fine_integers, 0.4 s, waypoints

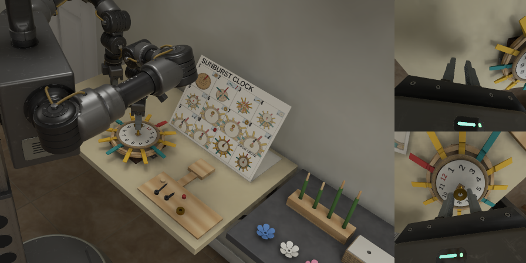R 403 83 103, 0 0 -100, -42 -91 0, 31. L 391 321 98, 0 0 -100, -11 -99 0, 22. Base. Camera -76 -1122 1138, 40 66 -63, 89 -44 10
40275,8289,10261,30697,-6680,65,3101,39135,32076,9773,31359,-1726,-46,2241,0,0,0

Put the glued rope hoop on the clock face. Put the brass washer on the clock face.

40216,8268,8004,30698,-6671,68,2190,39142,32081,9772,31342,-1734,-64,2241,3,2,-1
